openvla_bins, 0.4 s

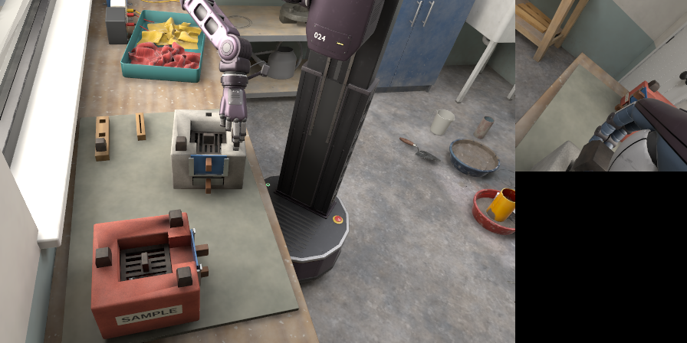R -51 -93 983, -11 71 70, 9 70 -70, 22, tips 13 22 104, 20 56 105, 6 56 105, -8 34 48, -18 34 44. Base. Camera 815, 11 -71 -70

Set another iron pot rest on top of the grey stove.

128 133 129 129 127 129 22 128 128 128 128 128 128 128 128 128 128 128 128 128 128 128 128 128 128
